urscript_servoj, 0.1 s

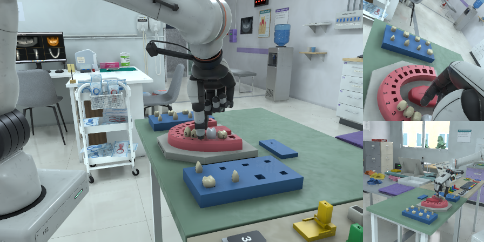R joints -1 8 102 16 82 -120, 540 145 80, -1 -1 -100, 11 99 -1, 27, tips 21 33 177, 22 101 178, 9 62 103, -14 58 93, -30 56 82. Torso joints 355. Base. Camera 571 -543 301, -12 95 -28, 99 12 -2
servoj([-0.0232, 0.1446, 1.7844, 0.2712, 1.4354, -2.0973])
rq_move(204)
set_thumb([0.021, 0.033, 0.177])
set_index([0.022, 0.101, 0.178])
set_middle([0.009, 0.062, 0.103])
set_ring([-0.014, 0.058, 0.093])
set_little([-0.030, 0.056, 0.082])
set_torso([0.355])
set_base([0.000, 0.000, 0.0000])

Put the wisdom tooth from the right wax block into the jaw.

servoj([0.0195, 0.0969, 1.7773, 0.2565, 1.4468, -2.0191])
rq_move(205)
set_index([0.021, 0.101, 0.178])
set_middle([0.009, 0.062, 0.105])
set_little([-0.030, 0.056, 0.084])
